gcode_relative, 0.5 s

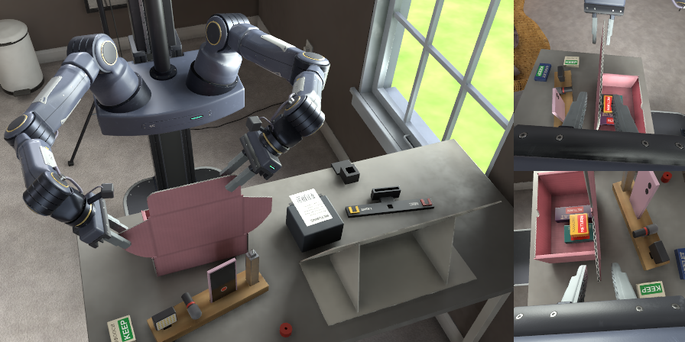R 640 -216 195, 0 53 -85, 100 1 0, 34. L 639 40 304, 0 -77 -64, -100 0 0, 34. Base. Camera 1434 -157 1179, -66 22 -72, 31 95 1

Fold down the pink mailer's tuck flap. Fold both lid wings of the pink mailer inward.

T1 G91 G1 X-0.3 Y10.2 Z-14.3 A0.0 B0.1 C-0.5 S0.0
T2 G91 G1 X1.0 Y-11.1 Z-10.5 A0.0 B0.0 C0.0 S0.4
